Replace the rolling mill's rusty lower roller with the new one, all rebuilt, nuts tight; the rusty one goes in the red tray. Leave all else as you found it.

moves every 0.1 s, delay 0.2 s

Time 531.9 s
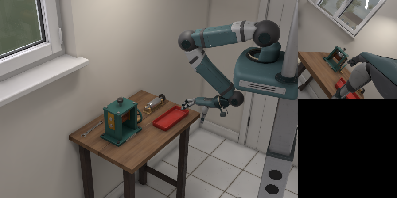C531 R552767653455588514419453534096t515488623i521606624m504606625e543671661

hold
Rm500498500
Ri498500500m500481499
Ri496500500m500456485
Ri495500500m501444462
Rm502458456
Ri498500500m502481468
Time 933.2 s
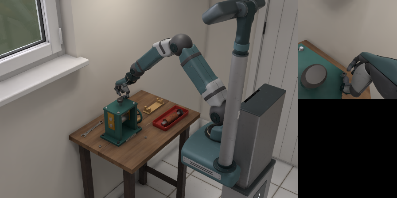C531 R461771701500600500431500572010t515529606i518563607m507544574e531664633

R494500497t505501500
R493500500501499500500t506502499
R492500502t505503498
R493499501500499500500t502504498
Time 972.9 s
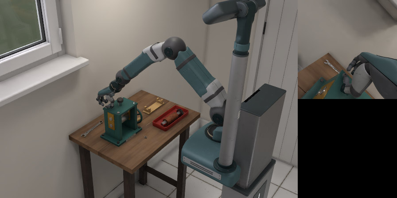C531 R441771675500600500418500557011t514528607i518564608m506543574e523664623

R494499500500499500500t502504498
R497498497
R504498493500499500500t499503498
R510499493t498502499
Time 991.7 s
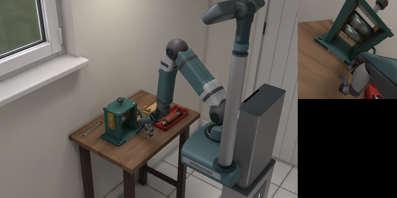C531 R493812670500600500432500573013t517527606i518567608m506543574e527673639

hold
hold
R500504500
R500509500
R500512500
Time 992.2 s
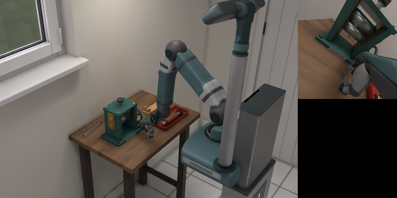C531 R493813670500600500432500573013t517527606i518567608m506543574e527674639

R500511500
hold
R500501500
hold
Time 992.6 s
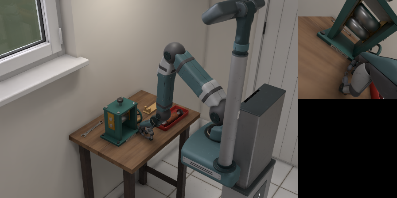C531 R493817670500600500432500573013t517527606i518567608m506543574e525678641

hold
Rt501505500i500495500
hold
Ri500495500
Ri501495500
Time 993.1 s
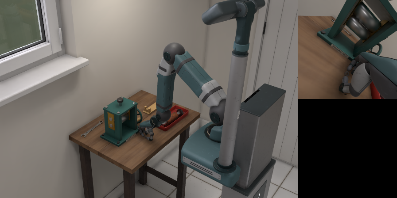C531 R493817670500600500432500573010t517529606i518564608m506543574e525678641

Rt500501500i501495500
Rt500498500i501495500
Rt499496500i500495500
Rt500499500i499500500
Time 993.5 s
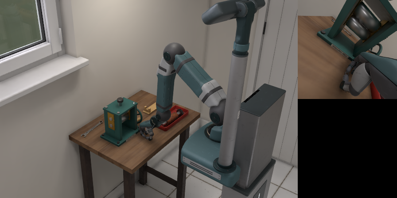C531 R493817670500600500432500573004t518532606i519559608m506543574e525678641

Rt500503499i500499499m500500499
Rt501506498i501498498m500500497
hold
Rt500504499i500496498m500500497
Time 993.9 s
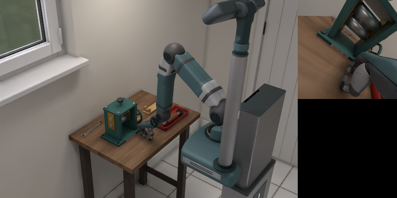C531 R493817670500600500432500573004t518531606i519557607m506543574e525678641

Rm500500497
Rm500500497
Ri501495498m500500497
hold
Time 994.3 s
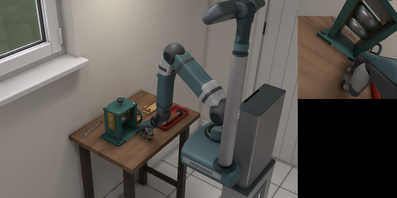C531 R493817670500600500432500573002t518533606i518557608m506543570e525678641

R500501500m500500497
hold
R500501501m500500497
hold
hold
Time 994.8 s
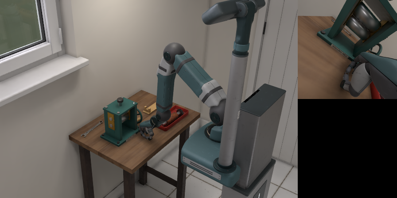C531 R493817670500600500432500573002t518534606i519557608m506543565e525678641

Rm500501498
hold
R500496500
R500489500
R500479500
R501470500
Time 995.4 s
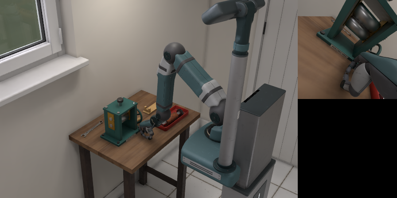C531 R493816670500600500432500573002t518534606i519557608m506544563e526677641

R500461500
R500454500
R500451500
R500450500
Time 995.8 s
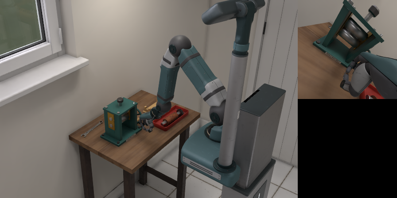C531 R493802670500600500432500573002t518534606i519557608m506544563e531667635

R500451499
R499451500
R498451502
R494454507
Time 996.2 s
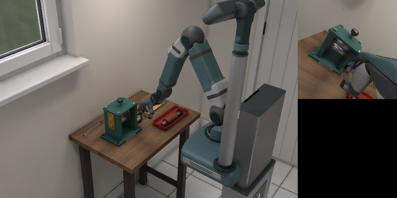C531 R493780670500600500432499573002t518534606i519557608m506544563e542651623

R483465517
R473478526
R469495530
R471507529
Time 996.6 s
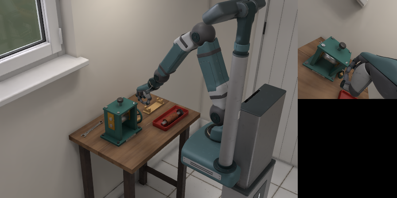C531 R489763675500600500432500573002t518534606i519557608m506544563e551644613

R480515520
R490517510
R497511503
hold
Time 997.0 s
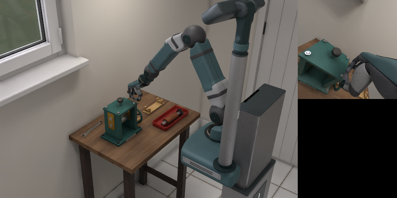C531 R478766685500600499432501573002t518534606i519557608m506544563e543650621

hold
hold
R500500500500500500500
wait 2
R500504500
R499507500
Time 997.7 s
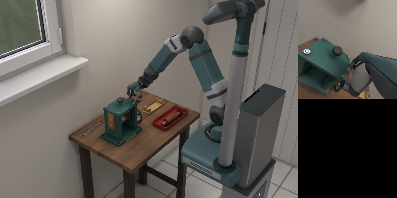C531 R478768686500600500432500573002t518534606i519557608m506544563e542651623

R499506500
R499503501499502501500
R500503501498505502500
R500503501497507504500
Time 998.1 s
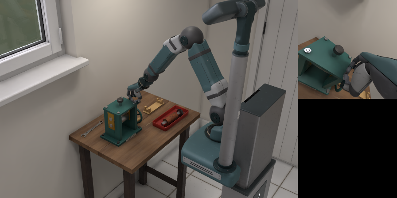C531 R478769685500600500432500573002t518533606i519557608m506544563e541652624

R500503501496508504500
R500503501496508504500
R500503501496508504500
R500503501496508504500
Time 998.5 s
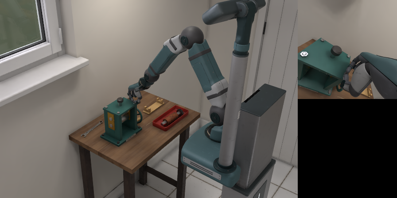C531 R478769685495600496439500579002t518533606i519557608m506544563e541652624

R500503501496508504500
R500503501496508504500
R500503501496507503500
R500503501497506503500
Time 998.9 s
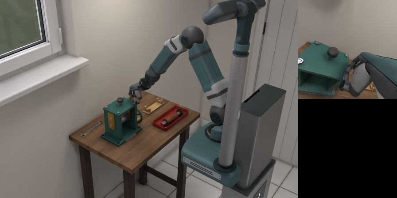C531 R478770685488599491448501586002t518533606i519557608m506544563e542652624

hold
hold
hold
R499500500
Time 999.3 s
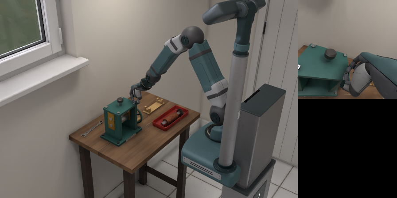C531 R478770685482598489455502589002t518533606i519557608m506544563e542652624

hold
hold
R500501501
R500500500
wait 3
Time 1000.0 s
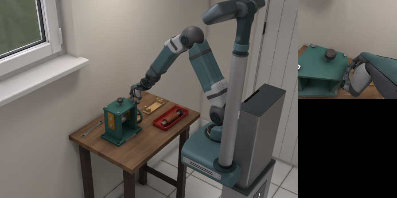C531 R477769685483598489455502589002t517534606i519557608m506544563e542652624

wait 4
Rt500502499i501496497m500501500
Rt500501500i500498499m500501500
Rt500499500i500501500m500499500
R500500500t500496501i499503500m500499500
Rt500494501i499505500
Ri499507500m500499505
Rt500499499m500500506
Rm500501507
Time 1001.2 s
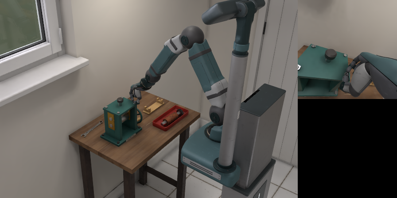C531 R477769685483598489455502589009t517529607i518561608m506544563e542652624

Rm500500506
R500502501501498499500m500500505
R500503501502495497500
R500503501503494496500m500500502
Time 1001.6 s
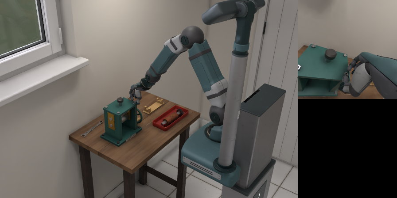C531 R477769685483598489455502589011t517529606i517565608m506544571e542652624

R500502500503494497500i500499499
R500501499503494497500
R500501499503493496500i500499500
R500501499503493496500
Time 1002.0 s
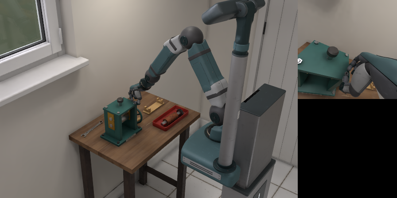C531 R478771685489599492447501585010t517529606i517565608m506543574e541652624

R499501500503493496500
R499500500503493497500
R500500499504493497500
R500500499503493497500
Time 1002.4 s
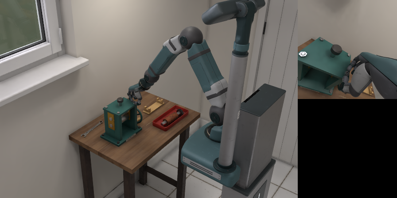C531 R478771685495600496439501579010t517529606i517565608m506543574e541653624

R500501500502494497500
R500501500
R500500500501499500500
hold
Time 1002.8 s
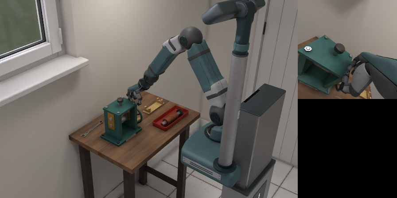C531 R478771685500600500432500573010t517529606i518564608m506543574e541653624

hold
R495499495500499500500
R492498491500497500500
R497498490
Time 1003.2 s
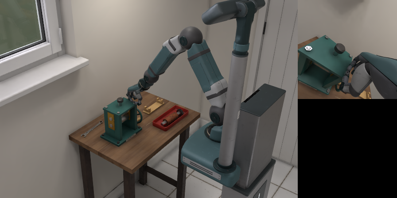C531 R478771685500600500431499573010t517529606i517564608m506543574e541653624

R506500492499500500500
R509501497499501500500
R507501501500501500500
R504501504500501500500
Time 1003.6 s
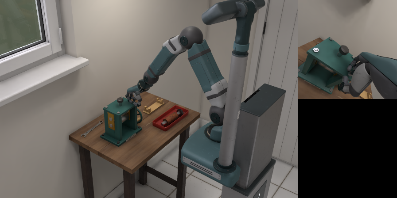C531 R478771681500600500430500572010t517529606i517564608m506543574e541652622

R504501505i500499499
R506501505500502500500
R507501504
R507500502i500497499
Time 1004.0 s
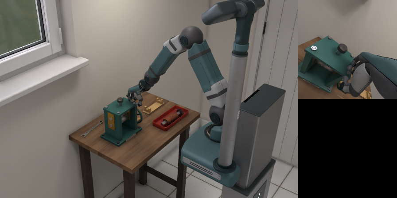C531 R479771683500600500431500572011t517529606i517567608m506543574e541652623

R507500500500501500500i500496499
R506499501500502500500
R504498504i500495498
R495499511
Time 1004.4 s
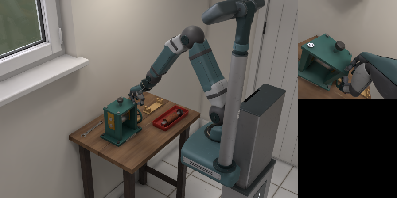C531 R481771684500600500432500574011t517529606i517567608m506543574e542651623

R486500516500500500500i500497499
R486501511i500500501
R491502502500499500500i499501501
R495500496
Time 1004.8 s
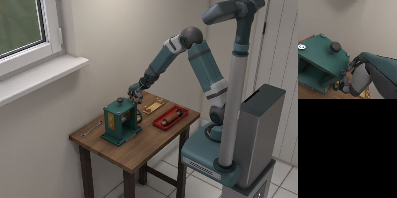C531 R478771689500600500433500574009t517529606i518563607m506543574e541653625

R496500495500499500500t503501500i500501500
R495501496500499500500
R494500497501499500500t506501500
R493500500501499500500
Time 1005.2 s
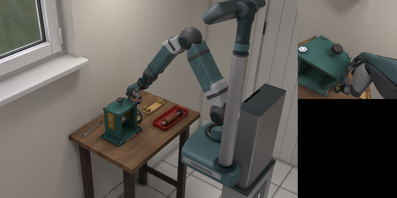C531 R477771687500600500432500573010t514528607i518564608m506543574e540654625

R492500502500499500500t505503498
R493500502500499500500
R497499498500499500500
R506498489t499503498
